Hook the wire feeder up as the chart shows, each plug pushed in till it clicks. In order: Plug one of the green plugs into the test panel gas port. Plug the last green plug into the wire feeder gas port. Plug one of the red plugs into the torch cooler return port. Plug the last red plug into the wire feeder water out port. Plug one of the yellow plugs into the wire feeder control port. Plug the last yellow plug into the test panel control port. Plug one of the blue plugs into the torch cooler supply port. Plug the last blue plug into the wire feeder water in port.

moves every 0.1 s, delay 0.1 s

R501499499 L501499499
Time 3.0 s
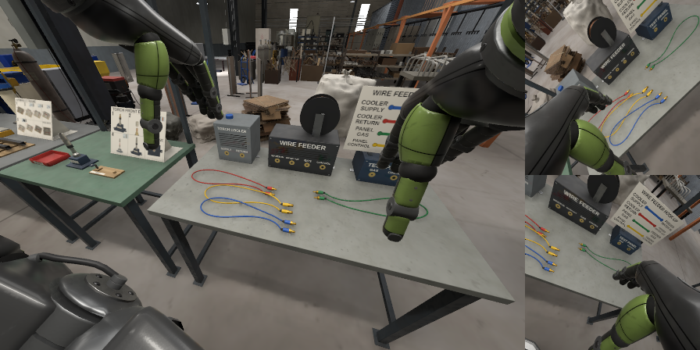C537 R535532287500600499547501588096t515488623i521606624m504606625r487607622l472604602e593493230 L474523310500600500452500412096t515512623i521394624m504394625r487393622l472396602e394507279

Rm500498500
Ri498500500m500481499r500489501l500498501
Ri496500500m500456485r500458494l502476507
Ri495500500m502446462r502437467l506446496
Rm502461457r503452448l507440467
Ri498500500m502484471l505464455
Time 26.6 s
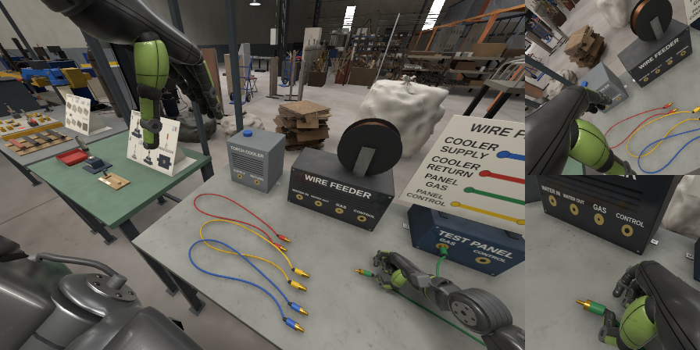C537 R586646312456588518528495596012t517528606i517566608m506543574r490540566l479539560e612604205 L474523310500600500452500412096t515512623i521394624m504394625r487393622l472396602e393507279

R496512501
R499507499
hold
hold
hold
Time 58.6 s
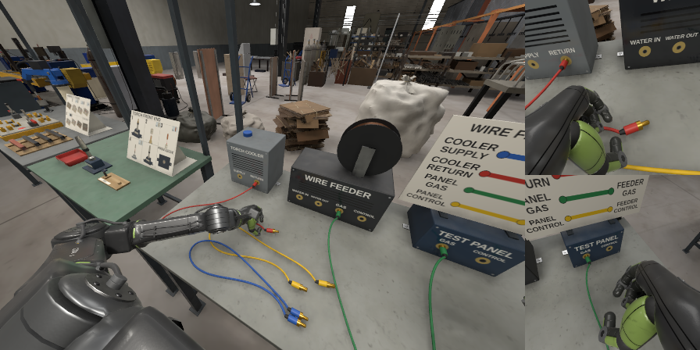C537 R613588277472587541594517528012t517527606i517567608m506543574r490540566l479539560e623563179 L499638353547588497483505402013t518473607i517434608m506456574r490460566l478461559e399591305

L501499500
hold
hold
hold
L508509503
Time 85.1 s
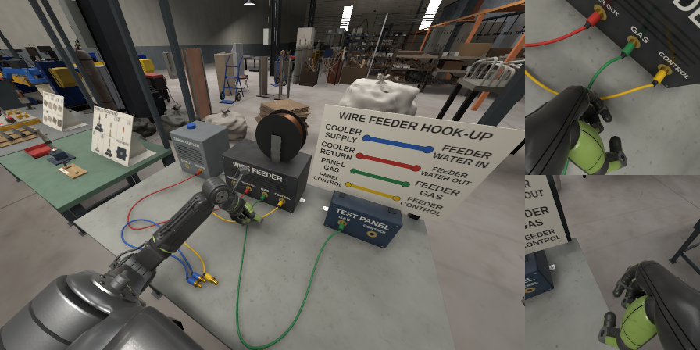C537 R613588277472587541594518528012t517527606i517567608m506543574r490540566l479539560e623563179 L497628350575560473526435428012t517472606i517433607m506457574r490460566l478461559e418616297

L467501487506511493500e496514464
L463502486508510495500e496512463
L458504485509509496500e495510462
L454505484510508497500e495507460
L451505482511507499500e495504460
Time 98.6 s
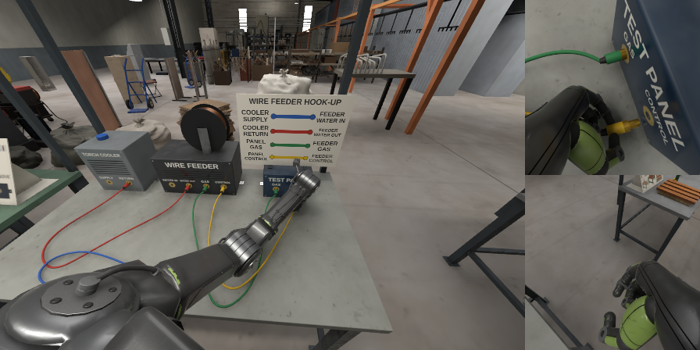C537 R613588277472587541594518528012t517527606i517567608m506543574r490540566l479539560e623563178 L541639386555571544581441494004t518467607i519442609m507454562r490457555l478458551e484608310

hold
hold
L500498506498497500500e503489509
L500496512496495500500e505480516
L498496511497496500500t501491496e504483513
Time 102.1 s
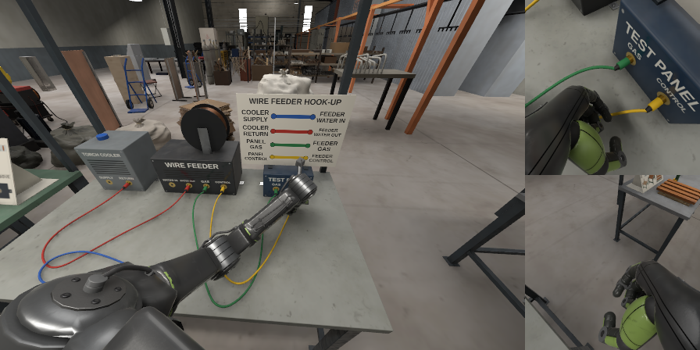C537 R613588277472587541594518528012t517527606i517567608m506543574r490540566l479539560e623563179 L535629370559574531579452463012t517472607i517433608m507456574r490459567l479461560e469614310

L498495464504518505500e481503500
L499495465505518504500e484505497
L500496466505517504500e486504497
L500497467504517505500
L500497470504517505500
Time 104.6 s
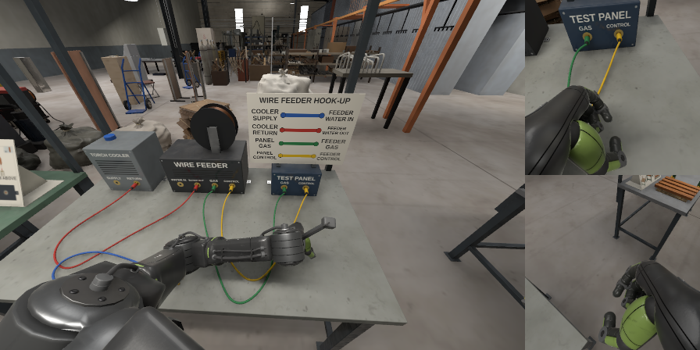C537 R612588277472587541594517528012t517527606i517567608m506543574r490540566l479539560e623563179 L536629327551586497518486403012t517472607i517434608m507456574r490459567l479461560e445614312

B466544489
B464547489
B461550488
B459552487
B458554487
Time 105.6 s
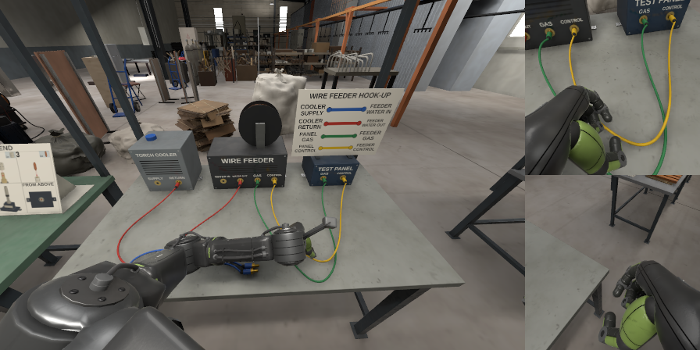C537 R613588277472587541594517528012t517527606i517567608m506543574r490540566l479539560e623563179 L536629327551586497518486403012t517472607i517434608m507456574r490459567l479461560e446614312

B461551488
B463549488
B465546489
B467541490
B471537491
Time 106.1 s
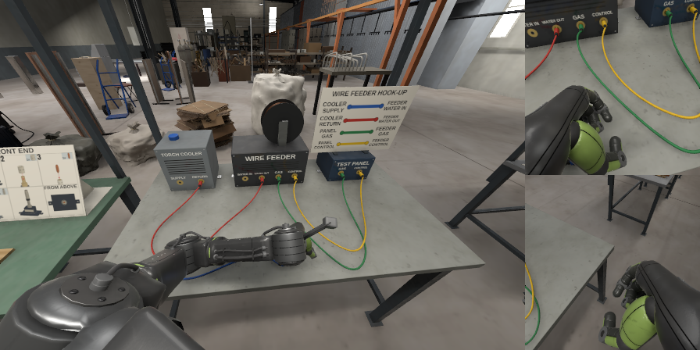C537 R613588277472587541594517528012t517527606i517567608m506543574r490540566l479539560e624563179 L537629327551586497518486403012t517472607i517434608m507456574r490459567l479461560e447614312

B475533492
B478528493
B482522495
B487517496
B492511497
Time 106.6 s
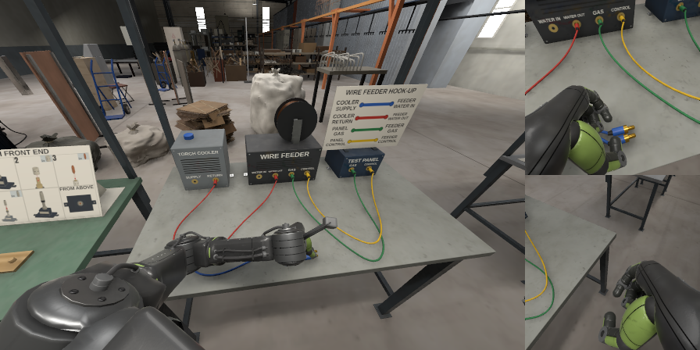C537 R613588277472587541594517528012t517527606i517567608m506543574r490540566l479539560e624563179 L537629327552586497518486403012t517472607i517434608m507456574r490459567l479461560e448614312

B496505499
hold
hold
hold
hold
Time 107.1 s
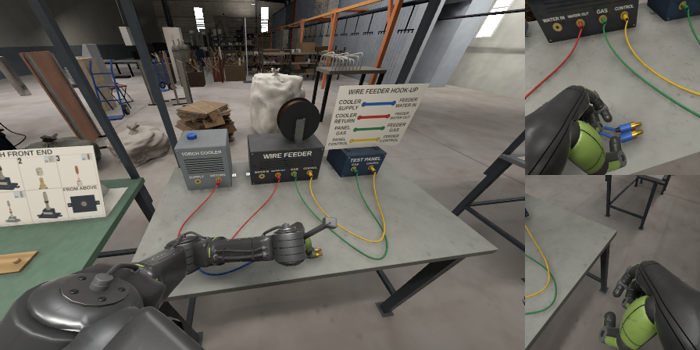C537 R613588277472587541594518528012t517527606i517567608m506543574r490540566l479539560e623563179 L536629327551586497518486403012t517472607i517434608m507456574r490459567l479461560e446614312

hold
L502511501502501500500
L508523502504502501500
L510526501505503502500
L509524501507503503500
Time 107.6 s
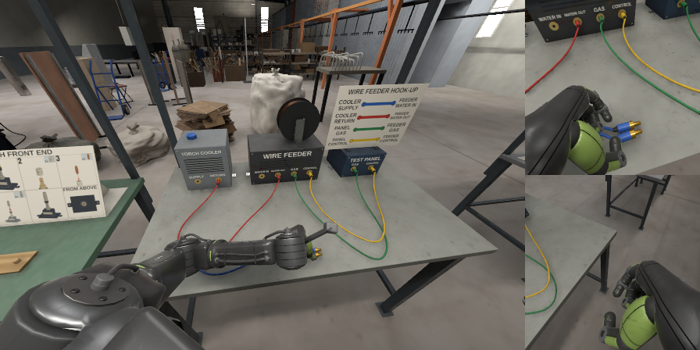C537 R613588277472587541594517528012t517527606i517567608m506543574r490540566l479539560e623563179 L538634327550586499517489402012t517472607i517434608m507456574r490459567l479461560e447616311

L506521501507503503500
L504517500506503502500
L502513500e500500500
L500508500501501500500
L500504500
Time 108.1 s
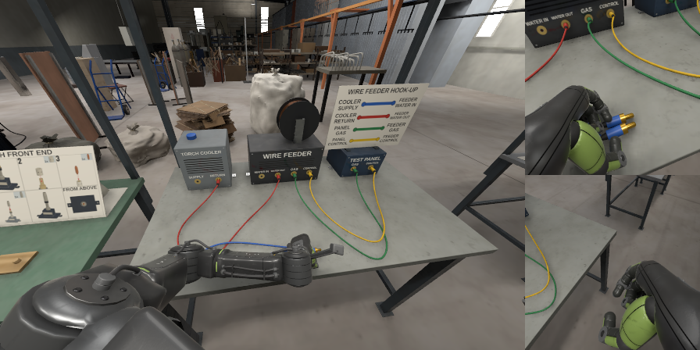C537 R613588277472587541594517528012t517527606i517567608m506543574r490540566l479539560e623563179 L542646328547588505512500401012t517472607i517434608m507456574r490459567l479461560e448618309

L501502500
L506501500
L511501500i499499502
L517501501
L521501502
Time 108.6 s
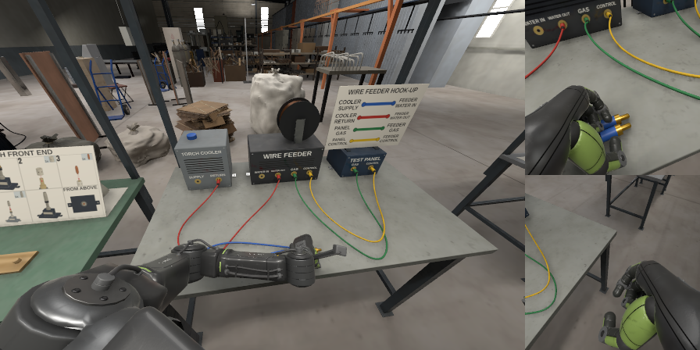C537 R613588277472587541594517528012t517527606i517567608m506543574r490540566l479539560e623563179 L545646329547588506512500401012t517472607i518435606m507456574r490459567l479461560e451618309

L524501503i499498503
L525502503
L524502502i499497502
L521502502500500500500i499497502e522496500
L517502502
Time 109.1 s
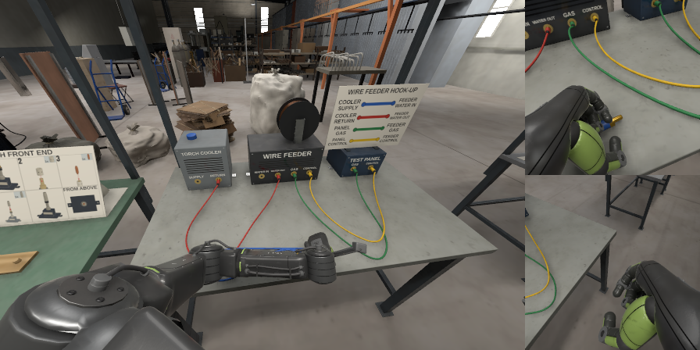C537 R613588277472587541594517528012t517527606i517567608m506543574r490540566l479539560e623563179 L558646330547588506512500401011t517472607i517435608m507456574r490459567l479461560e463618308

L512501501
L505498500
L500493499
L494487501501500500500
L488483503502500500500i500501499
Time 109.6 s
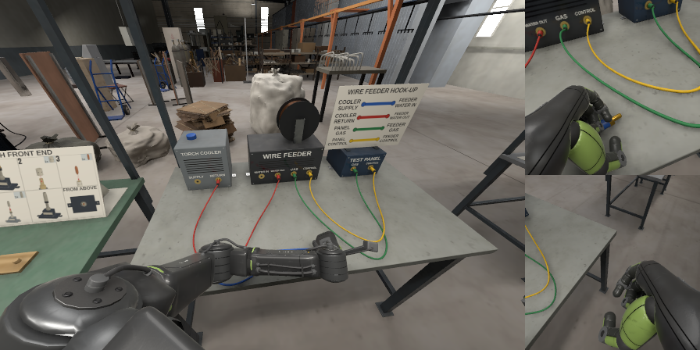C537 R613588277472587541594518528012t517527606i517567608m506543574r490540566l479539560e623563179 L563645331547588506512500401013t517472607i517432609m507456574r490459567l479461560e468616308

L483486504502500500500
L479490505502500500500
L477494506502500500500i500501499e480498507
L479497506e481497507
L487498504501500500500
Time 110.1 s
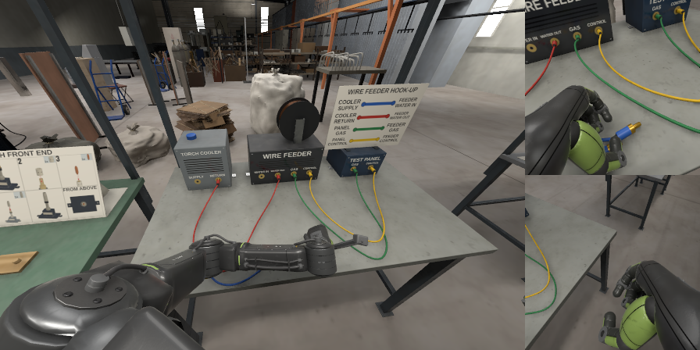C537 R613588277472587541594517528012t517527606i517567608m506543574r490540566l479539560e623563179 L554639334546588509512504401012t517472607i517433608m507456574r490459567l479461560e460615311

hold
hold
hold
L508509500500495501500
L517518501499490503500
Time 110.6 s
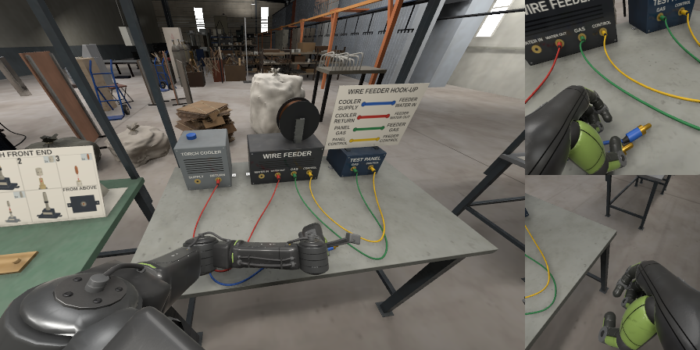C537 R613588277472587541594518528012t517527606i517567608m506543574r490540566l479539560e623563179 L551639335546588510512505401012t517472607i517434608m507456574r490459567l479461560e457614312

L517520501499487503500
L512517501500488503500
L505514500500492502500
L500510500
L498505500
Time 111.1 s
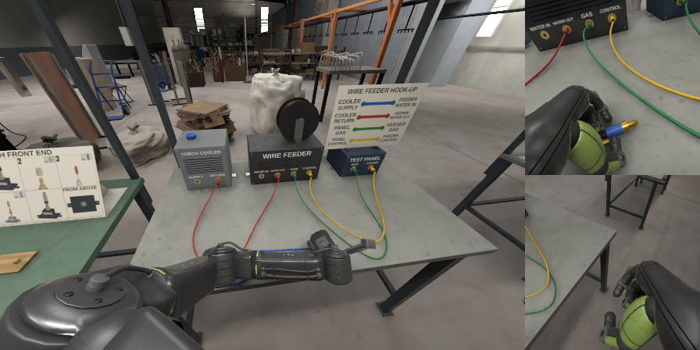C537 R613588277472587541594518528012t517527606i517567608m506543574r490540566l479539560e623563179 L558649336539591517530505405012t517472607i517434608m507456574r490459567l479461560e471617306

Lr500501500
hold
Lt499501500
hold
hold
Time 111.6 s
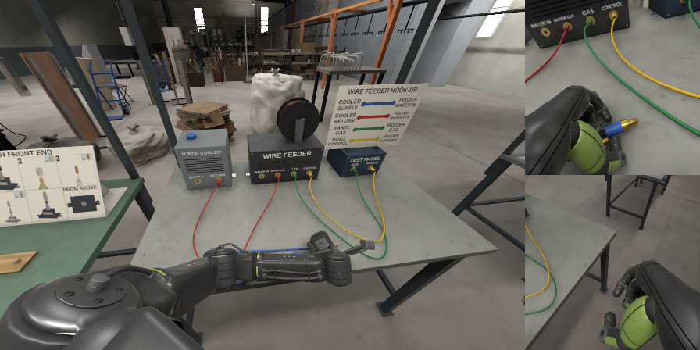C537 R613588277472587541594517528012t517527606i517567608m506543574r490540566l479539560e623563179 L558650336539590517531505405012t518472606i517434608m507456574r490460566l479461560e471617305

Lt499499501i500502500
Lt499496501i500505500
hold
Li501505500
Lt500497500i501505500
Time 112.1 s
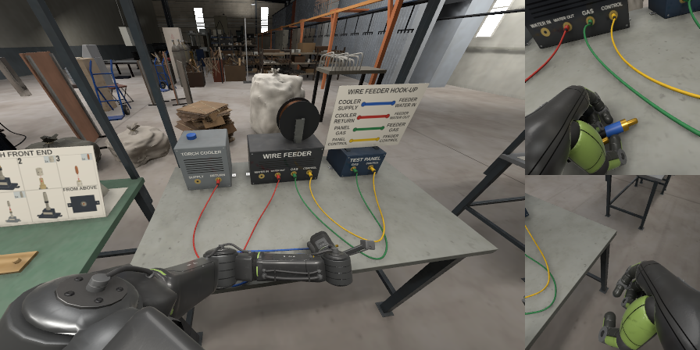C537 R613588277472587541594518528012t517527606i517567608m506543574r490540566l479539560e623563179 L558650336539590517531505405008t518470606i518438608m507456574r490460566l479461560e471618305

Li501505500
Lt499498499i500503498m500500499
Lt500492495i501509494m500500497r500500497l500499498
Lt501486492i503514491l501500497
L498498505t501486493m500500497r500500497l501499497
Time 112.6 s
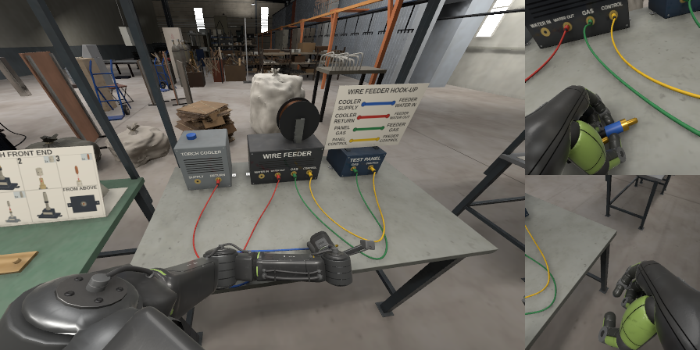C537 R613588277472587541594518528012t517527606i517567608m506543574r490540566l479539560e623563179 L558650336539590517531505405004t518467606i518441607m507456573r490460565l479461559e471618305

L496493512t501487495i503513494m500500497r500500497l501499497
L491487522500499500500t500492497i502509496m500500497r500500497e494491513
L485482530500497499500t500494498i502508497m500500497r500500497l500500498e490489516
L476480534499494499500m500500497r500500497l500500498e485491515
L468480535499492498500t500494497i501508496m500500497l500500498e480492514
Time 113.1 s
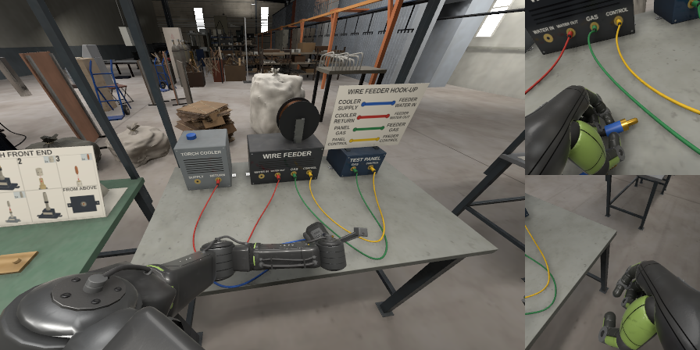C537 R613588277472587541594518528012t517527606i517567608m506543574r490540566l479539560e623563179 L555646345539590518533505406003t518467606i519441608m507456568r490460560l479460554e469615310

L462482533500491498500m500500497r500499498l500499498e475493512
L458483531500490498500e473494509
L454486527499490498500m500499498r499499498l500499499e471495507
L452488524499490498500e468495505
L451489522499489498500e468496503
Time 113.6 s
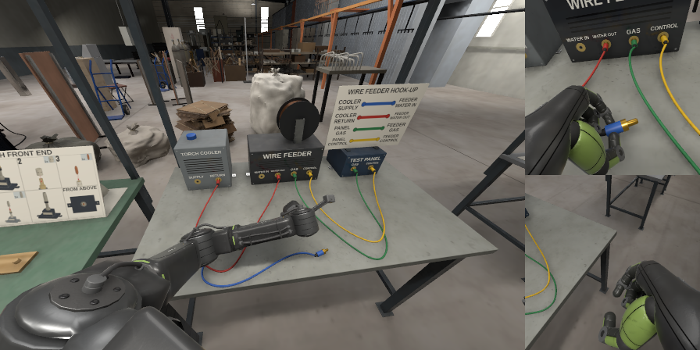C537 R613588277472587541594517528012t517527606i517567608m506543574r490540566l479539560e623563179 L534636363538589523548502413003t518467606i519441608m507455564r490459557l479459552e454611316

L450491519499489498500m500500499r500498499l500499499e467495501
L448493517499489498500e466494499
L448493517500489498500e466494497
L448494516500489498500e466493496
L447496514499489498500e466492495
